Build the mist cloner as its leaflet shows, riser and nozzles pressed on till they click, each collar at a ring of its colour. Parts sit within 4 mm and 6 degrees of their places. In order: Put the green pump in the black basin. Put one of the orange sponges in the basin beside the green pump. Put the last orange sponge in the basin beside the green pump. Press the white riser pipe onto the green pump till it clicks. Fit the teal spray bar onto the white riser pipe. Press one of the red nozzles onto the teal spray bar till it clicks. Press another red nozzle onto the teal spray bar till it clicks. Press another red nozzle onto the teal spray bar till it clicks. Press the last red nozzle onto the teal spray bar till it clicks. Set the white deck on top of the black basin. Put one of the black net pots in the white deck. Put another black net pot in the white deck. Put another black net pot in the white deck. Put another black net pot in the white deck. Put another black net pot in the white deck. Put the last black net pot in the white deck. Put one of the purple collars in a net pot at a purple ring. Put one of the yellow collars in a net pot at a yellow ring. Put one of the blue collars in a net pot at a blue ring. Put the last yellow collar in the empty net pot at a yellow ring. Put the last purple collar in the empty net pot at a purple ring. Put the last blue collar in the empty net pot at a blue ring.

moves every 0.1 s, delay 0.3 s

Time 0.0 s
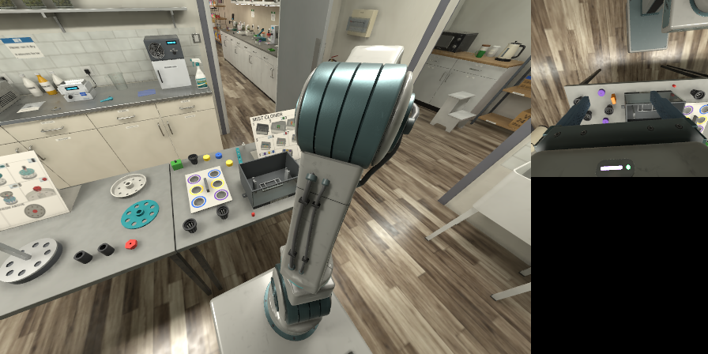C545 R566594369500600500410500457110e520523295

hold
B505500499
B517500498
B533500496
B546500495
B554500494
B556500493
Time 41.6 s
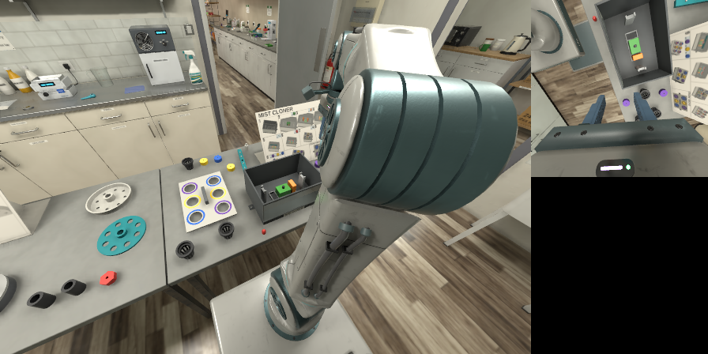C545 R544579365500600500477500597051e522521279

R500478500e500478500
R500478500e500478500
R500478500e500478500
R500479500e500478500
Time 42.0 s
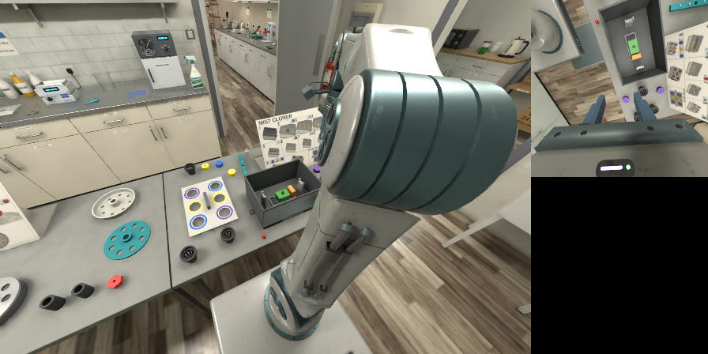C545 R544579365500600500477500597051e522521279

R500479500e500478500
R500478500e500478500
R500478500e500478500
R500479500e500478500
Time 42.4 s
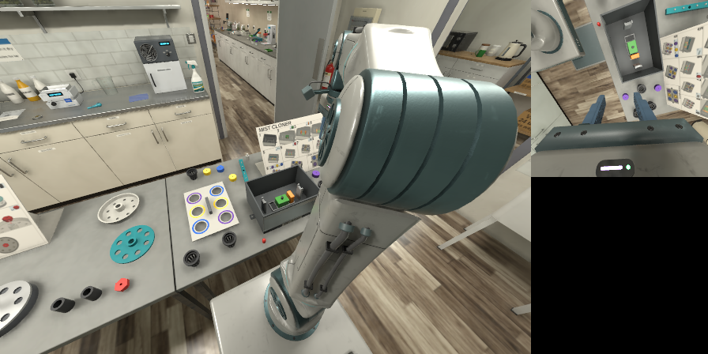C545 R544579365500600500477500597051e522522280

R500480500e500478500
R500483500e500478500
R500488500e500482500
R500494500e500490500
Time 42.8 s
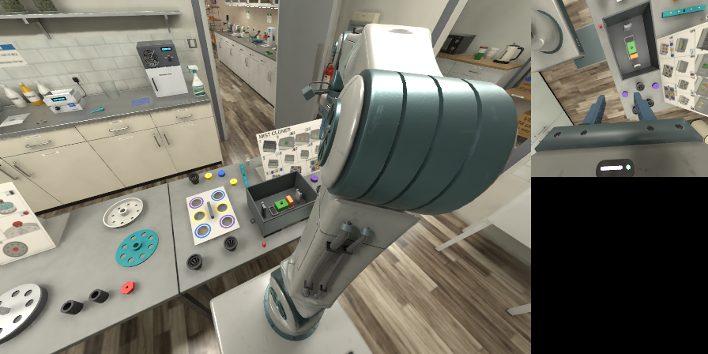C545 R544579365500600500477500597051e522522280

Re500498500
hold
hold
hold
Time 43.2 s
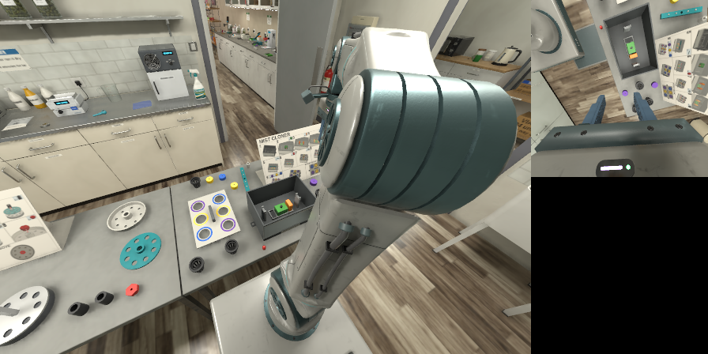C545 R544581365500600500477500597051e522521280

R500499500
B500500498
B499500493
B498500485
B497500478
B496500471
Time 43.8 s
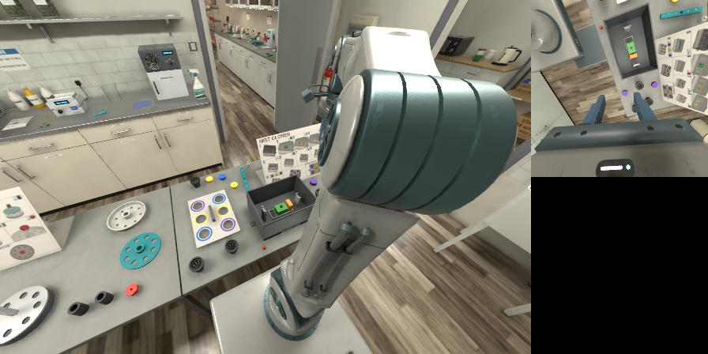C545 R544581365500600500477500597051e522521280

B494500465
B493500458
R501500499 B493500453
B492500447
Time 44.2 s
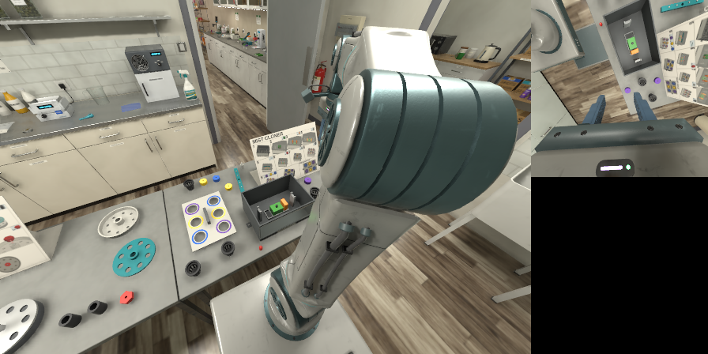C545 R544581365500600500477500597051e522521279

B491500442
R501499500 B491501437
B490501432
B489501428
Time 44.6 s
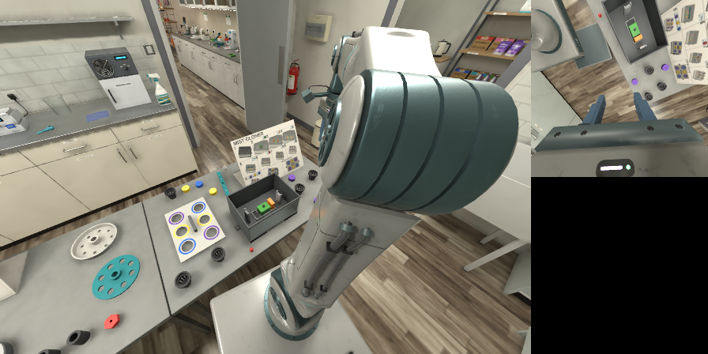C545 R544581364500600500477500597051e523521279

B488501424
B488501421
B488501418
R500500500 B488501416
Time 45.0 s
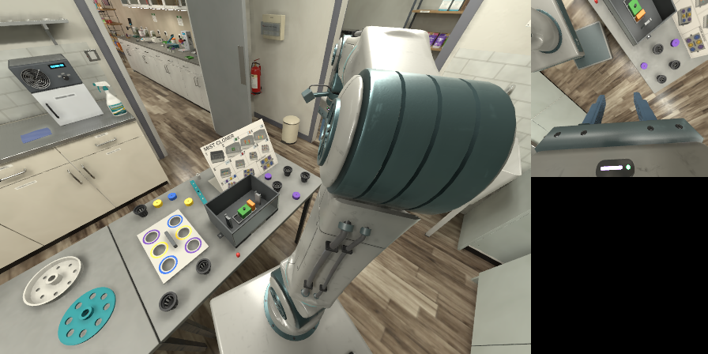C545 R544581365500600500477500597051e523521279

B487501414
B487501414
B487501413
B487501413
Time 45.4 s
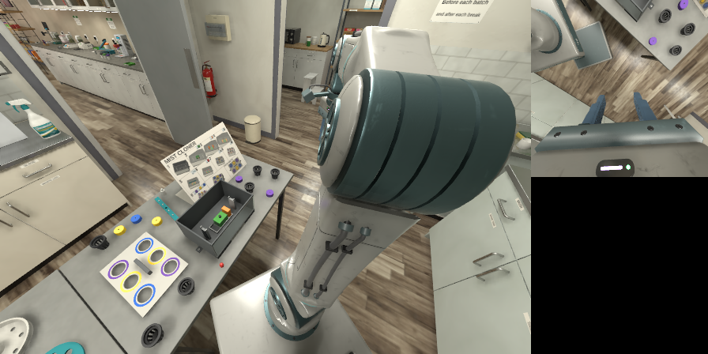C545 R544581365500600500477500597051e522521280

R500500500 B487501413
B487501415
B487501417
B488501420
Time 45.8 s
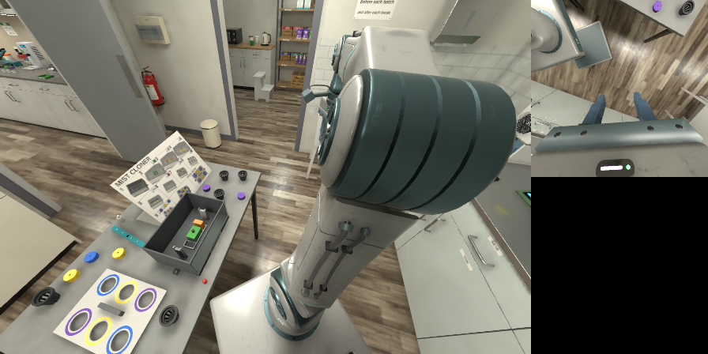C545 R544581365500600500477500597051e523521279

B488501422
B489501426
B489501430
B490501435
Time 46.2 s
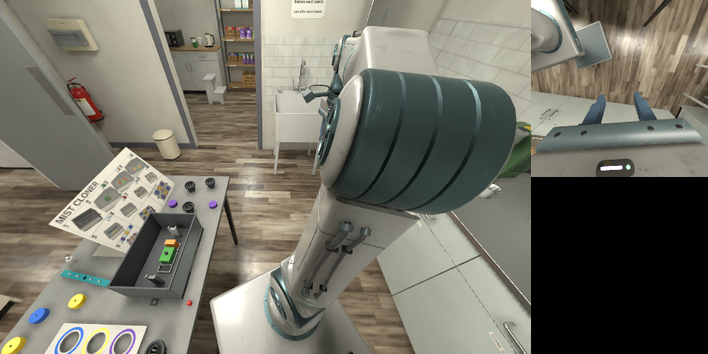C545 R544581365500600500477500597051e522521280

B491501439
B492501444
R499500500 B493501450
B493501456
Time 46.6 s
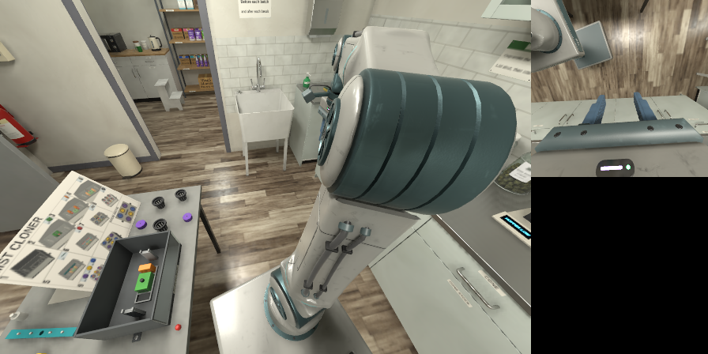C545 R544581365500600500477500597051e522521280

B494501463
B495501469
B497501476
R499500501 B498501482
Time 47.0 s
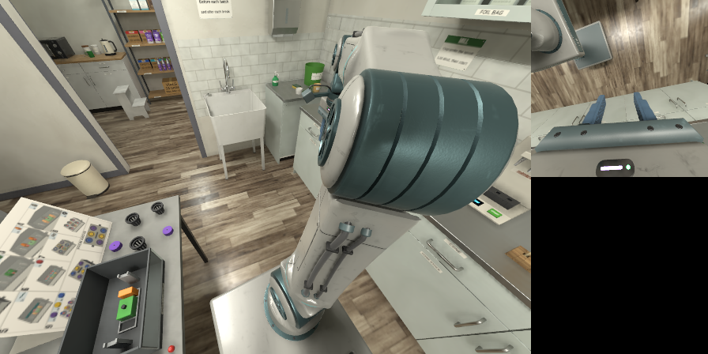C545 R544581364500600500477500597051e522521279

B499501489
hold
B504501499
B511501500
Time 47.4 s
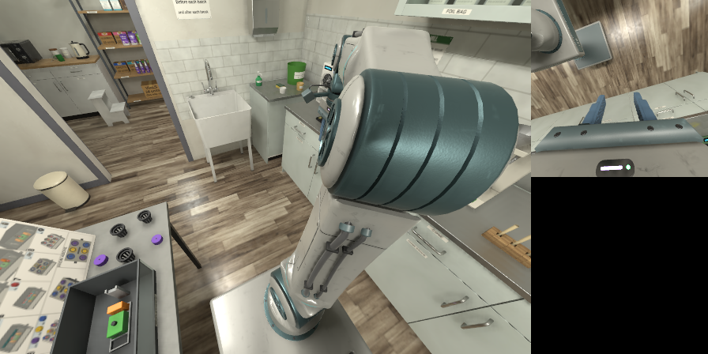C545 R544581365500600500477500597051e522521280

B520501499
B528500497
B535500495
B541500495
